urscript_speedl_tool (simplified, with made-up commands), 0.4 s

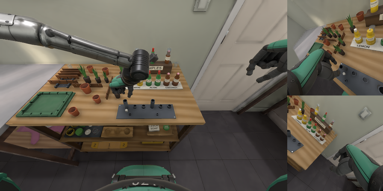R 370 192 259, 0 100 0, -18 0 98, 10, tips 15 29 125, 15 65 125, 6 43 74, -10 40 66, -21 39 59. L -84 335 307, 0 100 1, 81 0 -59, 11, tips 15 -28 125, 15 -65 125, 7 -43 74, -10 -40 66, -21 -39 59. Base. Head 0 42. Camera 464, 0 75 66, 100 0 0

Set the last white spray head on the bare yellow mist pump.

right: speedl(in_tool([0.000, 0.000, 0.000, 0.00, 0.00, 0.00]), a=5)
right: rq_move(228)
right: set_thumb([0.000, 0.000, 0.000])
right: set_index([0.000, 0.000, 0.000])
right: set_middle([0.000, 0.000, 0.000])
right: set_ring([0.000, 0.000, 0.000])
right: set_little([0.000, 0.000, 0.000])
left: speedl(in_tool([-0.051, 0.004, 0.134, 0.00, -0.01, -0.31]), a=5)
left: rq_move(227)
left: set_thumb([0.000, 0.000, 0.000])
left: set_index([0.000, 0.000, 0.000])
left: set_middle([0.000, 0.000, 0.000])
left: set_ring([0.000, 0.000, 0.000])
left: set_little([0.000, 0.000, 0.000])
set_base([0.000, 0.000, 0.000])
set_head([0.00, 0.00])
